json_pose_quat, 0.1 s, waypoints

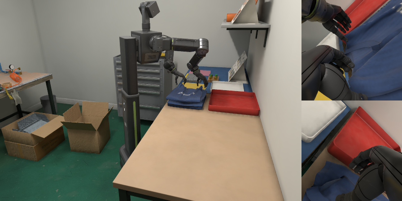R 492 -165 895, -3 3 -100, 70 -72 -4, 53, tips 12 6 105, 18 72 105, 3 72 105, -11 73 102, -23 75 91. L 351 -44 900, 8 -6 -99, -82 56 -10, 53, tips 12 -6 105, 17 -72 106, 3 -72 105, -11 -73 102, -23 -75 92. Base. Camera -592 -1706 1496, 34 86 -37, 93 -37 -2
{"right": {"position": [0.492, -0.165, 0.895], "rotation": [0.019, -0.926, -0.377, 0.009], "gripper": 0.053, "thumb": [0.012, 0.006, 0.105], "index": [0.018, 0.072, 0.105], "middle": [0.003, 0.072, 0.105], "ring": [-0.011, 0.073, 0.102], "little": [-0.023, 0.075, 0.091]}, "left": {"position": [0.351, -0.044, 0.900], "rotation": [0.023, -0.468, 0.882, -0.044], "gripper": 0.053, "thumb": [0.012, -0.006, 0.105], "index": [0.017, -0.072, 0.106], "middle": [0.003, -0.072, 0.105], "ring": [-0.011, -0.073, 0.102], "little": [-0.023, -0.075, 0.092]}, "base": [0.000, 0.000, 0.000]}

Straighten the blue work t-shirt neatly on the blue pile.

{"right": {"position": [0.491, -0.165, 0.881], "rotation": [0.019, -0.926, -0.377, 0.008], "gripper": 0.054, "index": [0.018, 0.071, 0.105], "little": [-0.023, 0.074, 0.091]}, "left": {"position": [0.352, -0.045, 0.889], "thumb": [0.012, -0.007, 0.105], "index": [0.017, -0.071, 0.106]}}
